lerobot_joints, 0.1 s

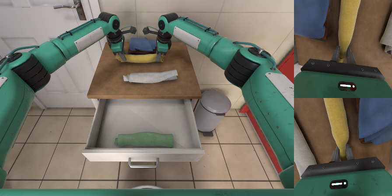R joints 84 10 -82 46 83 -76 -55, 821 -58 833, 19 17 -97, 98 0 19, 19. L joints 82 18 -79 54 80 -77 -56, 817 126 839, 21 -18 -96, -98 0 -21, 22. Torso joints 521. Base. Head 0 50. Camera 135 1 1307, 64 0 -77, 0 -100 0
{"right_j1.pos": 83.8, "right_j2.pos": 9.6, "right_j3.pos": -82.5, "right_j4.pos": 46.3, "right_j5.pos": 82.7, "right_j6.pos": -75.5, "right_j7.pos": -54.8, "right_grip.pos": 18, "left_j1.pos": 82.1, "left_j2.pos": 18.3, "left_j3.pos": -78.7, "left_j4.pos": 54.1, "left_j5.pos": 80.1, "left_j6.pos": -76.7, "left_j7.pos": -56.4, "left_grip.pos": 20, "t1.pos": 520.6, "forward.pos": 0.0, "left.pos": 0.0, "turn_left.pos": 0.0, "pan.pos": 0.0, "tilt.pos": 50.0}

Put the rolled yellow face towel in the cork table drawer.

{"right_j1.pos": 85.2, "right_j2.pos": 12.7, "right_j3.pos": -81.8, "right_j4.pos": 53.5, "right_j5.pos": 82.8, "right_j6.pos": -78.4, "right_j7.pos": -50.6, "right_grip.pos": 16, "left_j1.pos": 83.3, "left_j2.pos": 20.8, "left_j3.pos": -78.0, "left_j4.pos": 60.1, "left_j5.pos": 80.5, "left_j6.pos": -79.7, "left_j7.pos": -52.8, "left_grip.pos": 19, "t1.pos": 520.8, "forward.pos": 0.1, "left.pos": 0.0, "turn_left.pos": 0.0, "pan.pos": 0.0, "tilt.pos": 50.0}
